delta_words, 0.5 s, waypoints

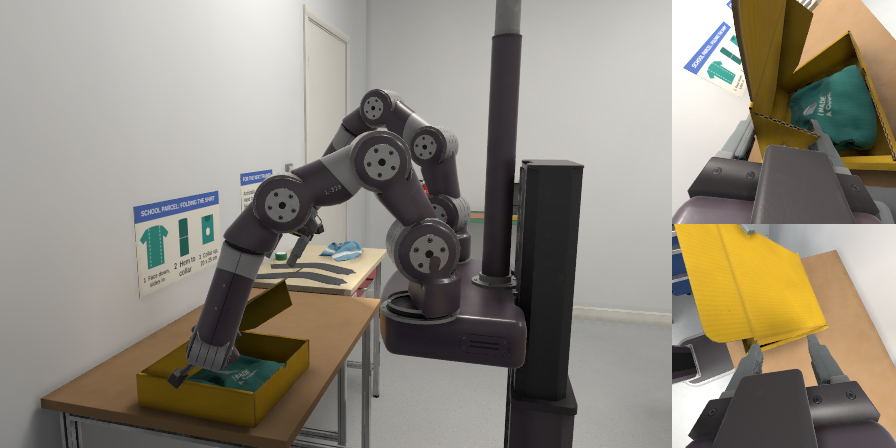R -146 301 1286, -44 80 -41, -85 -22 48, 65. L -243 409 1009, -15 30 94, 53 83 -18, 69. Base. Camera 580, 0 16 99, 100 0 0

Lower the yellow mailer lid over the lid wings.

R left 17 up 22 near 73 tipaway 3 ccw 8 tipright 3 close 7 L right 0 tipaway 0 close 4 B500500500
